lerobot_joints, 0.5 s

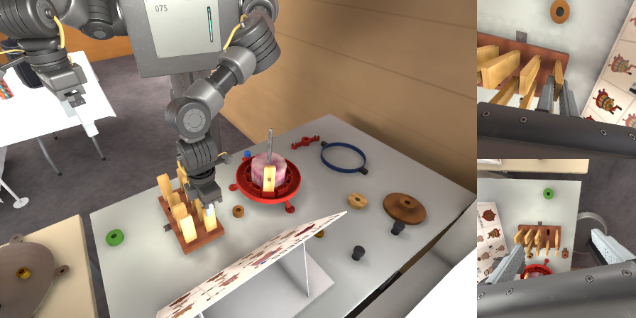R joints 135 36 -127 119 -67 27 -135, 459 -280 380, 0 0 -100, -84 -54 0, 110. L joints 89 -15 -121 52 -64 17 90, 571 -39 117, 0 0 -100, 95 31 0, 11. Torso joints 786. Base. Camera 1011 -44 669, -74 16 -65, 24 97 -3
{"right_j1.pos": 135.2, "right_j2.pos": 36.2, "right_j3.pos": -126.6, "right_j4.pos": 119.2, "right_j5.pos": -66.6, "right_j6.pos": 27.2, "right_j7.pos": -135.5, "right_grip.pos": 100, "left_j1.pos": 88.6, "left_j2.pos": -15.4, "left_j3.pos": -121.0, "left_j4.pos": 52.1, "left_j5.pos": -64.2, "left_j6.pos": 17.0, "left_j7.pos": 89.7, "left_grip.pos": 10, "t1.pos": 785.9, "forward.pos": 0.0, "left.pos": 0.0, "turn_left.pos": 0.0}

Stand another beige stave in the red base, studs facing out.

{"right_j1.pos": 135.4, "right_j2.pos": 36.3, "right_j3.pos": -126.6, "right_j4.pos": 119.3, "right_j5.pos": -66.6, "right_j6.pos": 27.3, "right_j7.pos": -135.4, "right_grip.pos": 100, "left_j1.pos": 91.6, "left_j2.pos": -14.7, "left_j3.pos": -120.9, "left_j4.pos": 55.3, "left_j5.pos": -64.3, "left_j6.pos": 18.5, "left_j7.pos": 91.2, "left_grip.pos": 0, "t1.pos": 785.1, "forward.pos": 0.1, "left.pos": 0.0, "turn_left.pos": 0.0}
